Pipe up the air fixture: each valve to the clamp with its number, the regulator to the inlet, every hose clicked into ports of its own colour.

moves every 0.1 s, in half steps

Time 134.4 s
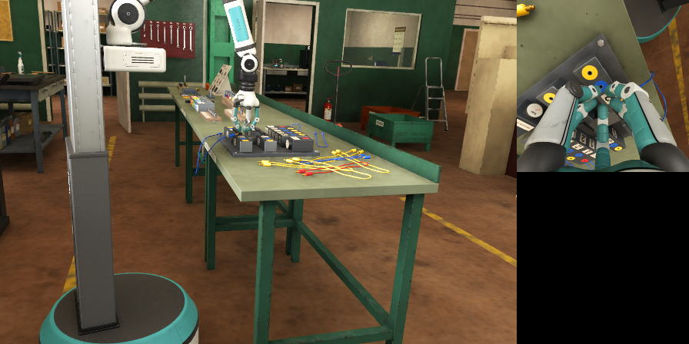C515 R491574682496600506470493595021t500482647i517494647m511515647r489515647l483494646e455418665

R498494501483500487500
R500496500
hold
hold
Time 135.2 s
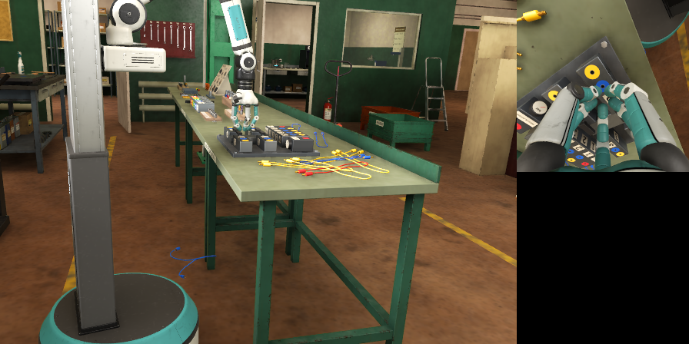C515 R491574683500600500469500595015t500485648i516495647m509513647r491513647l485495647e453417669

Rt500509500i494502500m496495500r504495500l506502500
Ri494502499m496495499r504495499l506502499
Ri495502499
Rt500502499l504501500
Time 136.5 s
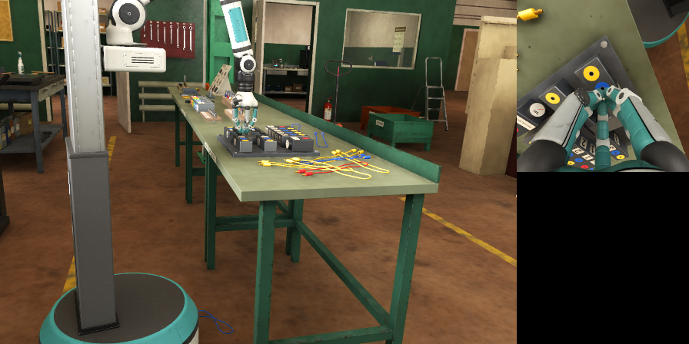C515 R491576683500600500469500595006t500490648i511496649m507509648r493509648l489496648e454419669

R499520498
R499516498
R499508498
hold
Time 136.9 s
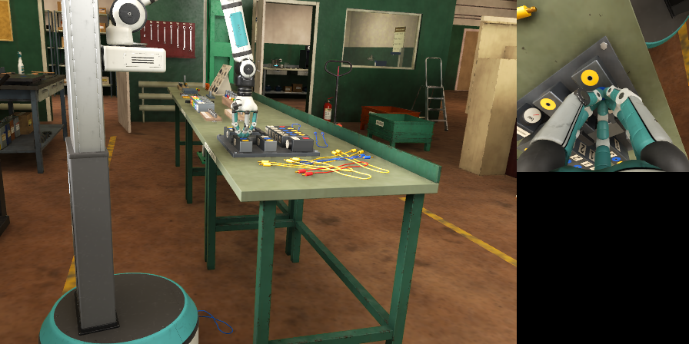C515 R491580683500600500469500595006t500490648i511496649m507509648r493509648l489496648e457422670

R501490498
R499484498
R499486498
hold
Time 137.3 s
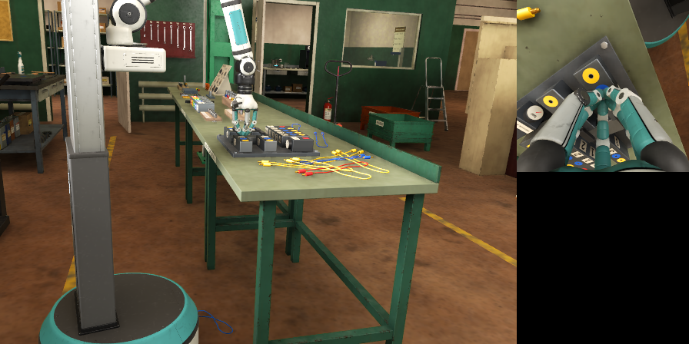C515 R491578683500600501469500595006t500490648i511496649m507509648r493509648l489496648e455420669

hold
hold
Rt500491500i506498501m504505501r496505501l494498501
hold
Rt500491499i506498500m504505500r496505500l494498500
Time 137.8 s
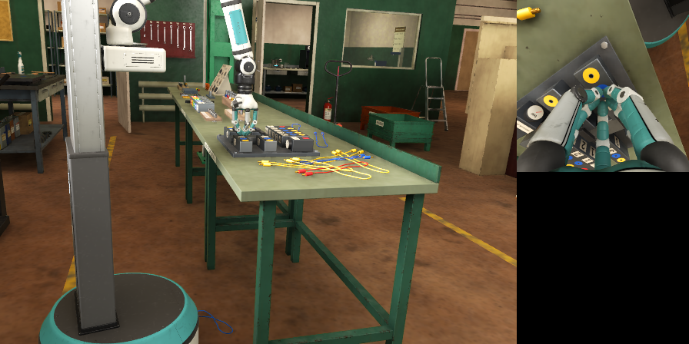C515 R491578683500600500469500595011t500486648i513496649m508511648r492511648l487496648e455420669

Rt500491499i503499499m504506500r496505500l498499499
Rt500491498i500500498m504506500r496506500l500500498
Rt500490499i499501498
Rt500487500m503505500r497505500
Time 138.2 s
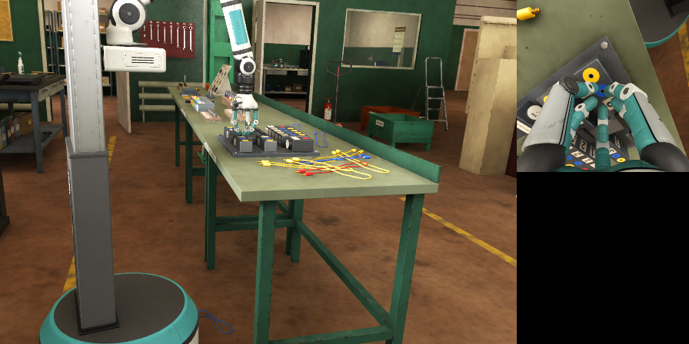C515 R491578683500600500469500595031t500473646i516495647m513518648r487518648l484495647e455420669

Rm502503499r498502499
Rm501501498r499501498
hold
hold
hold
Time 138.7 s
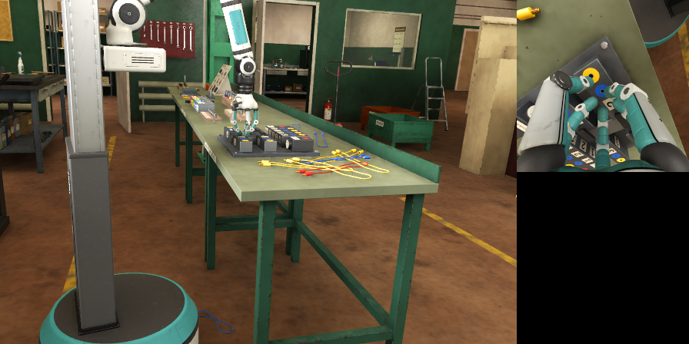C515 R491578683500600500469500595041t500463647i516495647m514520647r486519646l484495647e455420669

R498476499
R498450499
R499426498
R499412498
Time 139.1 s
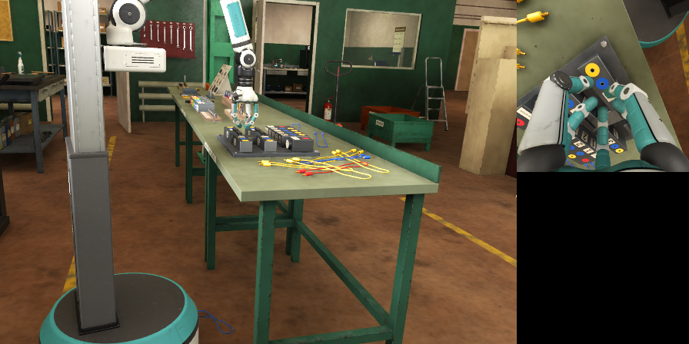C515 R491568683500600501469500595041t500463647i516495647m514520646r486520646l484495647e450413667

R499406498
R499410498
R499430498
R501454498
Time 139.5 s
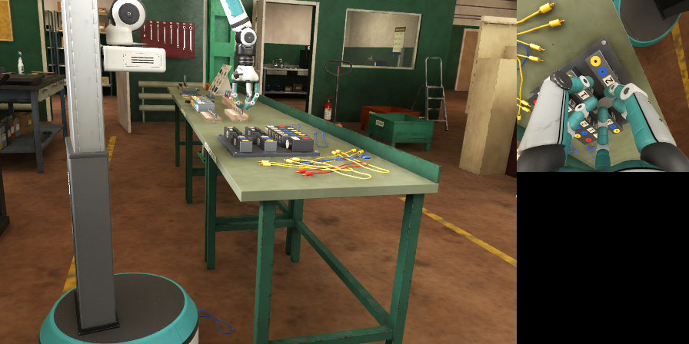C515 R491550683500600501469500595041t500463647i516495647m514520646r485520646l484495647e437402663

R501478498
hold
hold
hold
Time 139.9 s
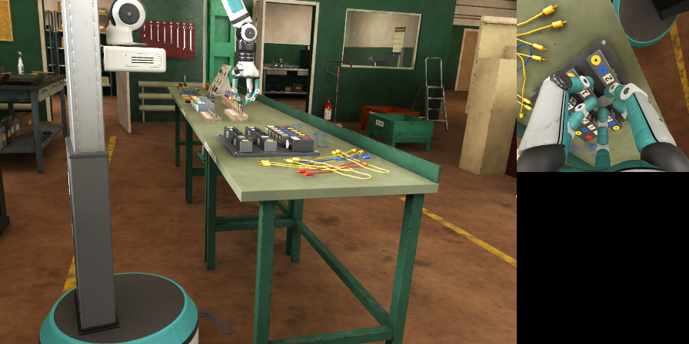C515 R491547683500600500469500595041t500463647i516495647m514520646r485520646l484495647e436401662

B494500498
B484501495
R495496496 B473502492
B463503489
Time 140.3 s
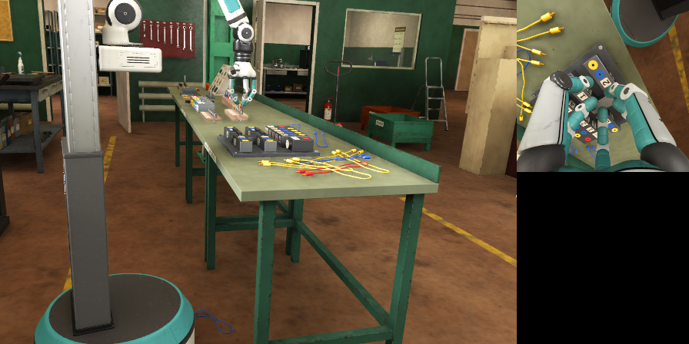C515 R486547679500600500471500596041t500463647i516495647m514520646r485520646l484495647e430401659

B453504486
B446505483
B440506482
B437506481
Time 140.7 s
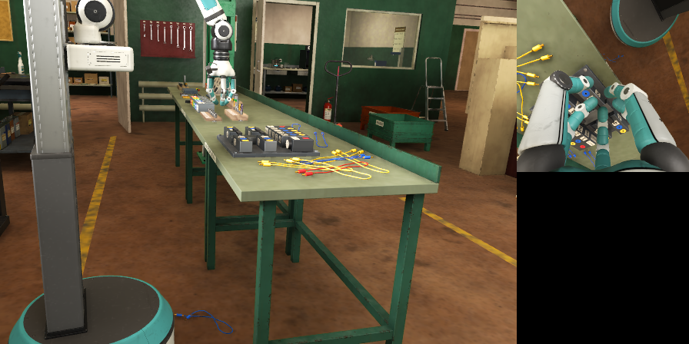C515 R469547668500600501475500597041t500463647i516495647m514520646r485520646l484495647e409401649

B435506480
B435506480
B437506481
B441505482
